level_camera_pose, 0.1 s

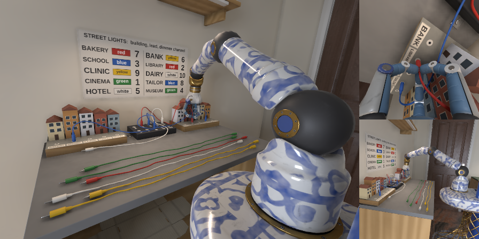R 82 217 907, -2 99 13, -57 -12 81, 3, tips 0 -10 133, 9 5 133, -7 5 133. Base. Camera 279, 1 25 97, 100 -4 0
R520554477498599513443488581003t500500500i500500500m500500500 B500500500

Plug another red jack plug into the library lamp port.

R520556477498599512443489581000t500505496i492496494m508495494
